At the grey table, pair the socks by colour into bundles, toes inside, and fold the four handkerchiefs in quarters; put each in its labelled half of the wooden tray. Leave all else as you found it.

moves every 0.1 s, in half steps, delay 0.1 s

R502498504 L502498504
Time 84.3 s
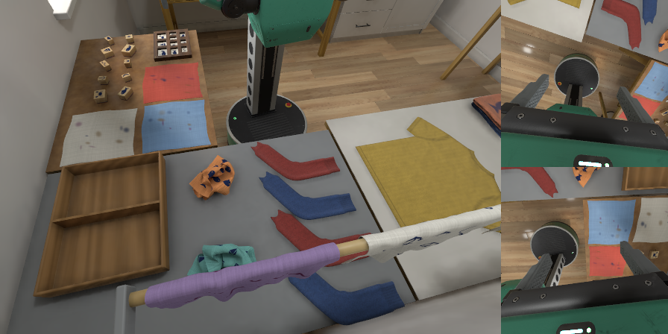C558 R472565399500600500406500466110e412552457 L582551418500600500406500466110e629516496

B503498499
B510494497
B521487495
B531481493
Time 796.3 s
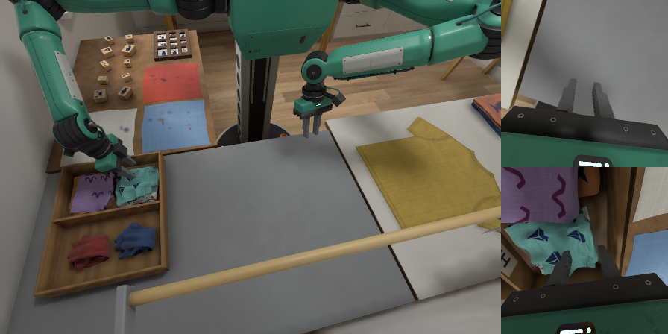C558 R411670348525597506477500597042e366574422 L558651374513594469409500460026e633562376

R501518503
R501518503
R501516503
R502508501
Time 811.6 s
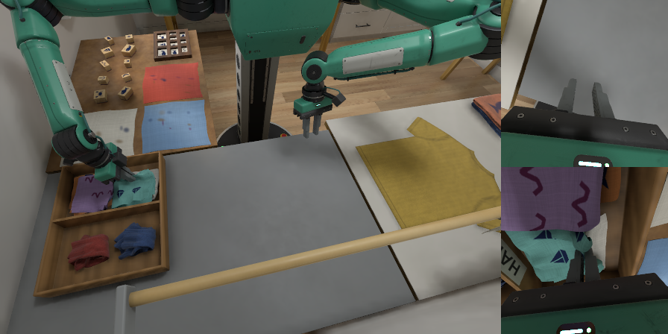C558 R410673343525597506476500597004e367574416 L558651374513594469409500460026e634563376

R499498509500500500511
R500498510
R500498510500500500508
R499498512
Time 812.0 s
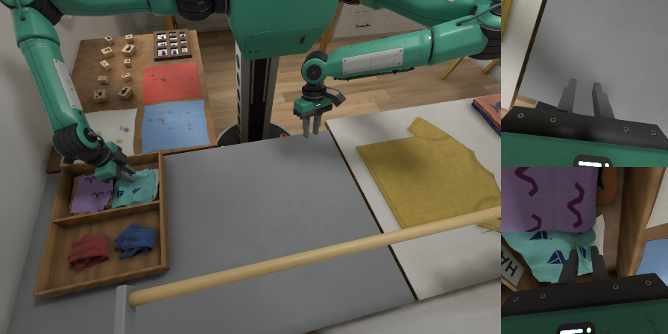C558 R410673344525597507476499597020e367574417 L558651374513594469409500459026e634563376

R499498512500500500508
R498498511
R498498511499500502508
R500498510
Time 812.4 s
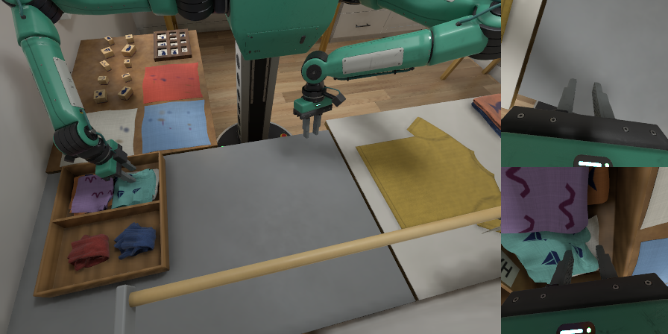C558 R409673346525597507476499597036e367573419 L558651374513594469409500459026e634563376

R500496510
hold
hold
hold
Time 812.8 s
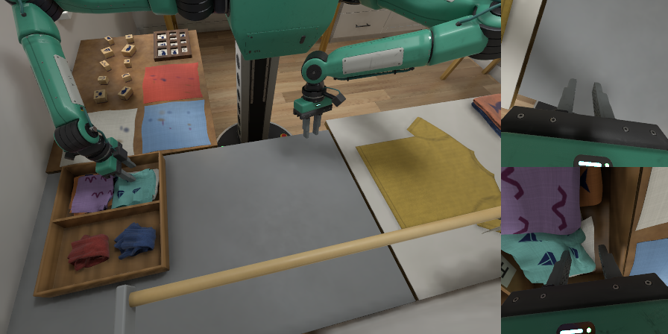C558 R409673348525597506476500597044e366573420 L558651374513594469409500460026e634563376

R502488501
R502474501e499506512 Le501500498
R502466501
R503462499499500497500
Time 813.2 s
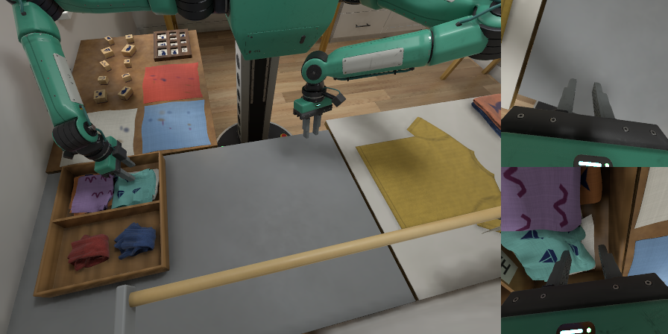C558 R409672348524597507476499597044e366573422 L558651374513594469409500460026e634563376

R506456492502500494500
R508448481502500489500
R509442472503500485500
R510442471504500483500
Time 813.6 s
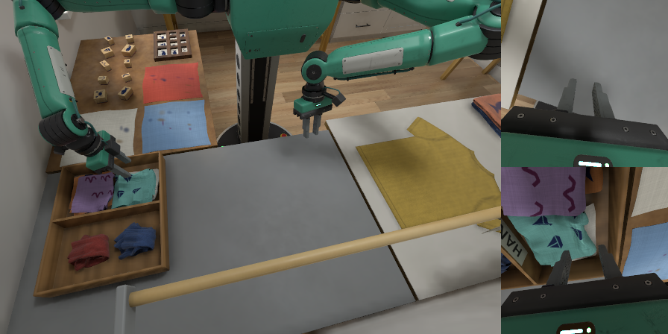C558 R410663346528596507476500597044e366574424 L558651374513594469409500460026e634563376

R508464481
hold
R503496502
hold
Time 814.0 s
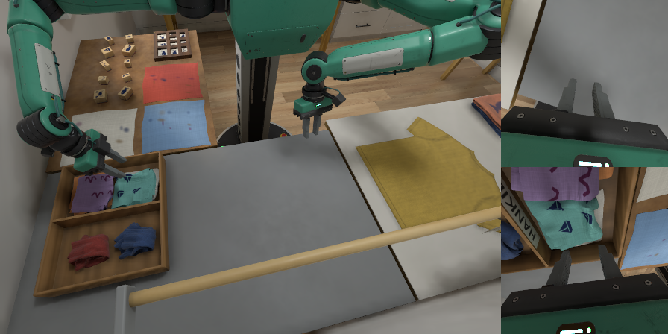C558 R411654341536593509476499597044e366574421 L558651374513594469409500460026e634563376

hold
hold
R485520521497500508474
R471540538496500517463
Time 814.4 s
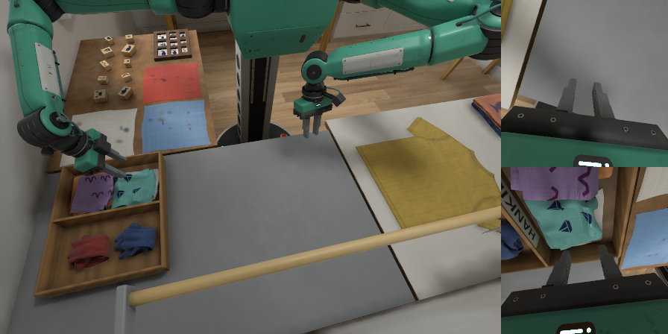C558 R411654341535593509476500597044e366574422 L558651374513594469409500460026e634563376

R471542538496500519500
R479538527495500518500
R490536515497500515500
R498532506498500511500e504504488
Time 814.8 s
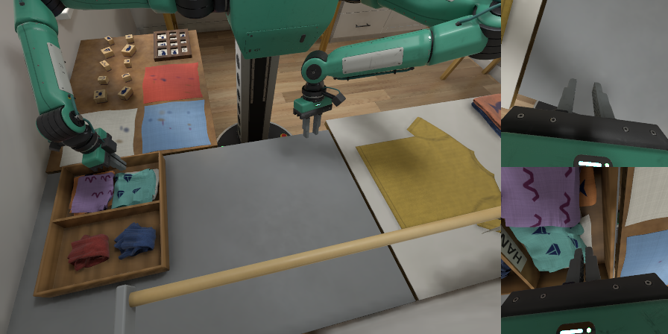C558 R405663348523597506476500597004e366573427 L558651374513594469409500460026e634563376

R502530501499500509500e501508484 Le496496499
R501524498498500506500
R501518498
R502514497
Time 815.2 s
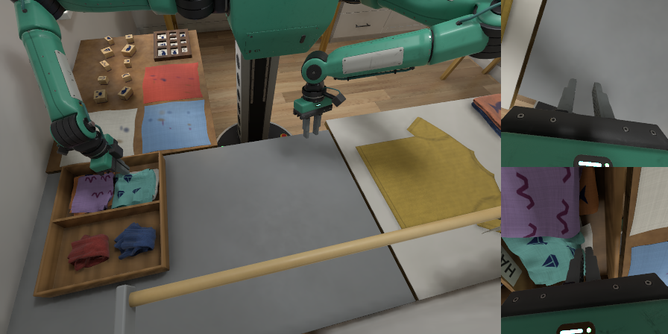C558 R405670348517598505477500597004e366574424 L558651374513594469409500459026e633562376

R505512493
R504510491
R502508489
R504506491
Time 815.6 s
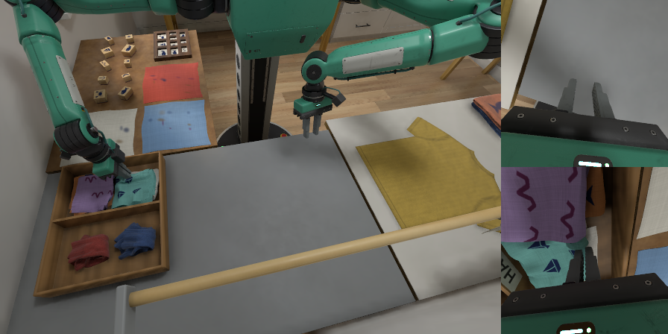C558 R405674346517598505477500597004e366574420 L558651374513594469409500460026e633562376

hold
hold
hold
R499496504
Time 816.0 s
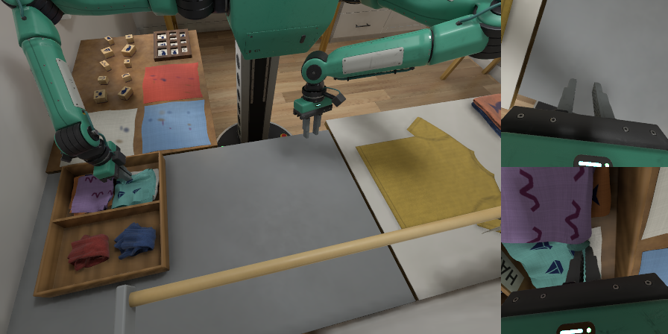C558 R406674345517598504477500597004e367574418 L558651374513594469409500459026e633562376

R499498509
R499498512
R499498512
R500498510
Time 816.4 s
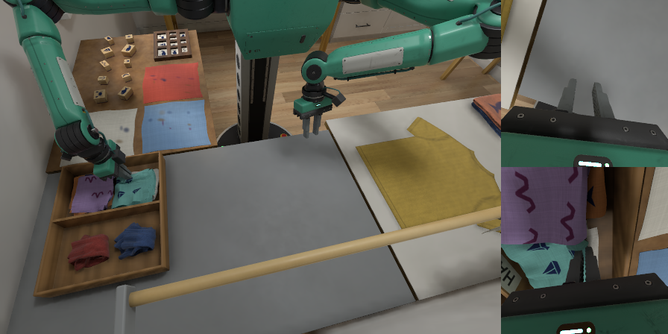C558 R405674346517598504477500597004e366574420 L558651374513594469409500460026e633562376

R500498510
R499498512
R499498512
hold
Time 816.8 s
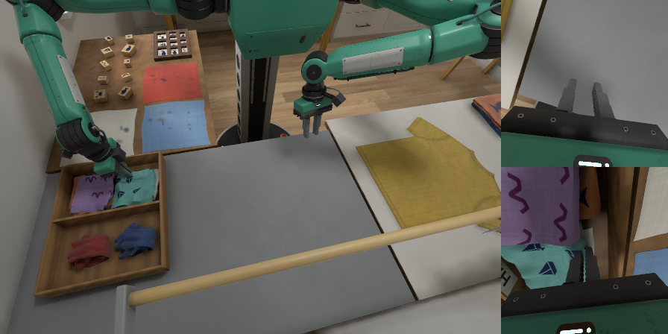C558 R405675348517598504476500597004e366573421 L558651374513594469409500460026e633562376

hold
hold
R500498507
R499496512
R499490509
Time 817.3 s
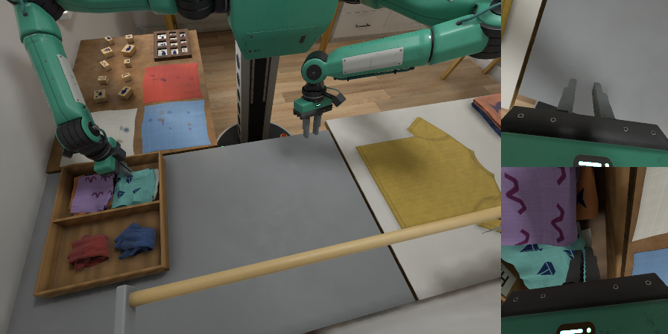C558 R405675349517598504477500597004e366573422 L558651374513594469409500460026e633562376

R500484507
R502476504
R500468500501500498504
R498456496501500496500
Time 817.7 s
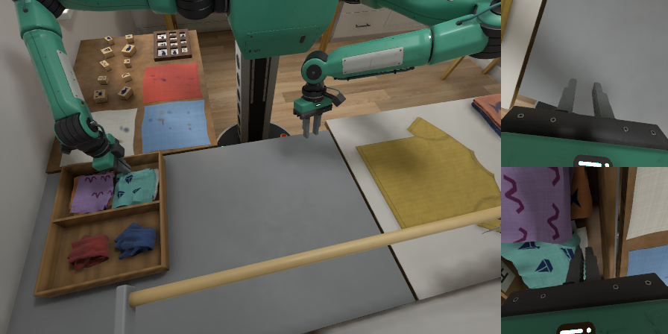C558 R404672350517598504476500597004e366573425 L558651374513594469409500460026e633562376

R497446491502500494510
R496440488502500494500
R495442489500500493517e501506513
R494442488500500493500e502508508
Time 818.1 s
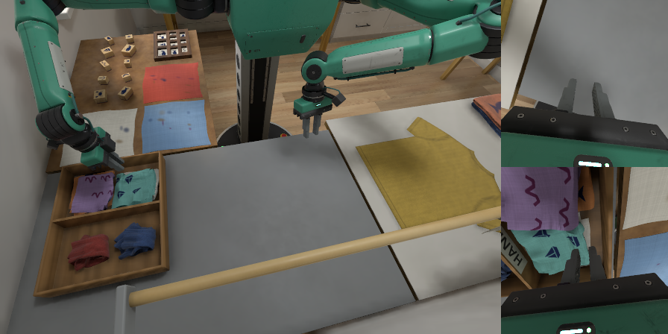C558 R403661348521598506476499597014e365573428 L558651374513594469409500459026e633562376

R493442485502500494525e500506500
R491442484502500494500
R490442483502500494538
R490440483502500494500
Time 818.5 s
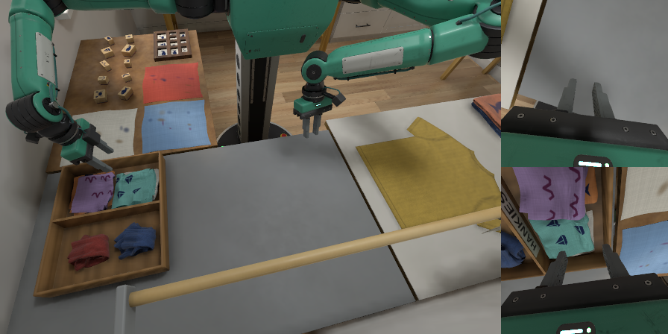C558 R402650345525597506476500597057e365574430 L558651374513594469409500459026e633562376

R491442482502500494500
R495464489
hold
hold
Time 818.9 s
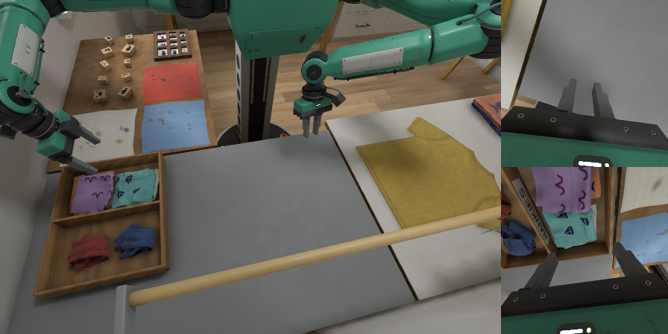C558 R399637340530595508476500597090e365574428 L558651374513594469409500459026e633562376

R501498503
R505496503500500500504 L502496504500500500516
R526486511 L504484508
R550476520500500500504 L505470511500500500521
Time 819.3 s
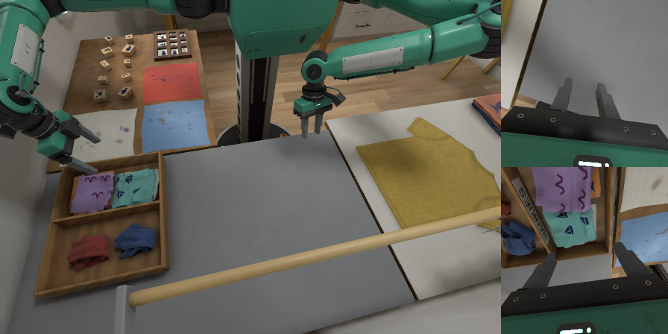C558 R400637341530595508476499597094e365574428 L558651374513594469409500459043e633562376

R558470525 L505462513
R560470526500500500504e501508506 L507460515500500500517
R559470524 L507462515
R559470521498500499504 L505462511500500500516
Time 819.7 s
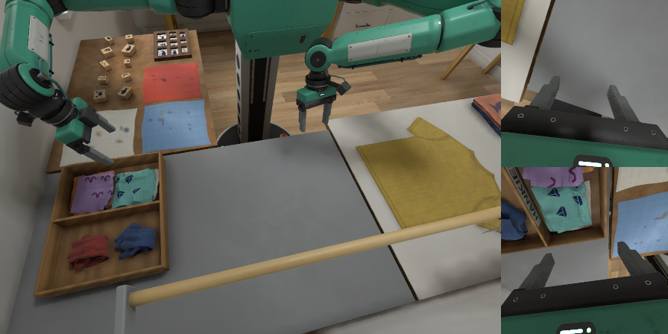C558 R413631346529595508476499597102e365574430 L559643377513594470409500460077e635557378

R557472522 L505464513
R559472524500500500504 L505462513498500499517
R559470524 L505462513
R555472523 L506464512e509470511
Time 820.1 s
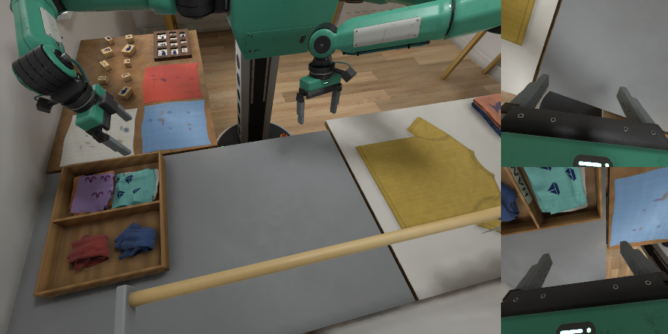C558 R425625351529595507476500597110e365574430 L559634379514594469409500460110e637551380

R534482514 L506480509e507480507
hold
hold
L499498502
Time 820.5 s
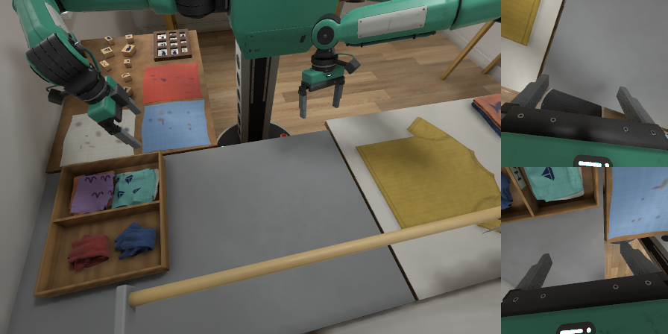C558 R431622353529595507476500597110e365574429 L560631381514594469409500460110e638547382

L501498503
R502498504
hold
hold
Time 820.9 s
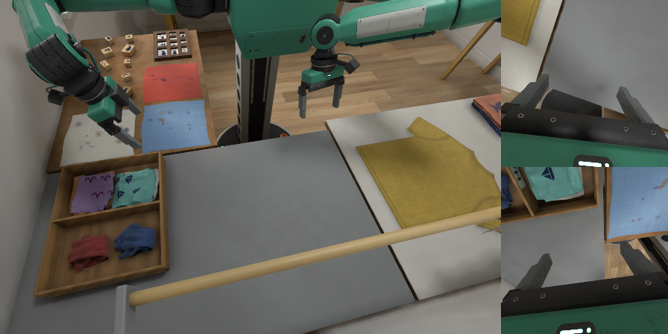C558 R431622353530595508476500597110e365574429 L560631381514594469409500460110e637547381

hold
hold
hold
hold
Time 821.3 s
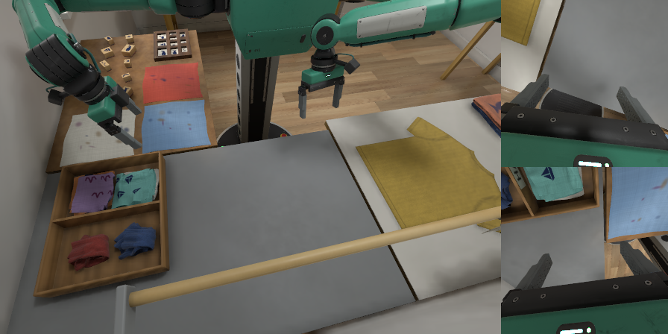C558 R431622353530595508476500597110e365574429 L560631380514594469409500460110e637547381

hold
hold
hold
hold
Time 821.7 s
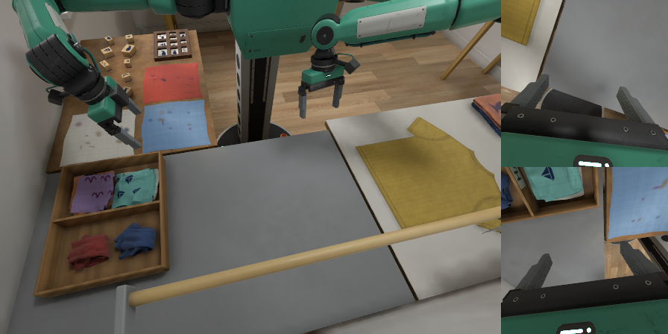C558 R431622353530595508476500597110e365574429 L560631380514594469409500460110e637547381

done
